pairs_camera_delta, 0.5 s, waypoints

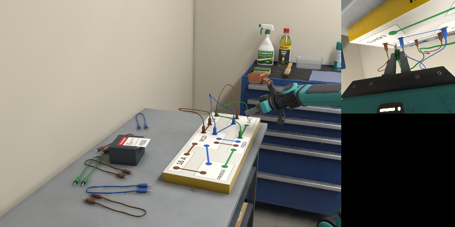R 350 -6 1684, -67 30 68, -62 28 -74, 12. Base. Camera 703, -1 -93 -35

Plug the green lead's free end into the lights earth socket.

position x=-4 y=+25 z=+15 grip=-12 | base forward=+0 left=+0 turn_left=+0.0
